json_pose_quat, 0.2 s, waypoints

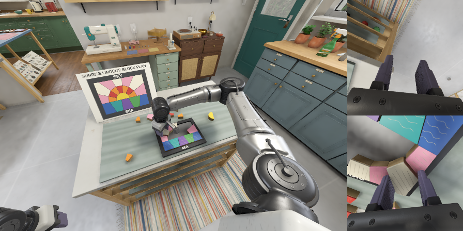R 438 -362 798, 0 0 -100, 4 100 0, 45. L 520 132 821, 0 1 -100, 35 94 1, 42. Base. Head -60 47. Camera 199 -69 1327, 34 -59 -74, -87 -50 0
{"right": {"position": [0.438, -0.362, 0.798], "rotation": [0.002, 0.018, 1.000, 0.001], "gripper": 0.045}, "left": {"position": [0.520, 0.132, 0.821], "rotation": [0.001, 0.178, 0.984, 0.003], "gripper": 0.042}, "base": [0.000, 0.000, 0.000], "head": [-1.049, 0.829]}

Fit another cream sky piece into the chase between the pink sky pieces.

{"right": {"position": [0.442, -0.362, 0.792], "rotation": [0.002, 0.011, 1.000, 0.001], "gripper": 0.039}, "left": {"position": [0.520, 0.131, 0.821], "rotation": [0.002, 0.184, 0.983, 0.001]}, "base": [0.000, 0.000, -0.001], "head": [-1.047, 0.829]}
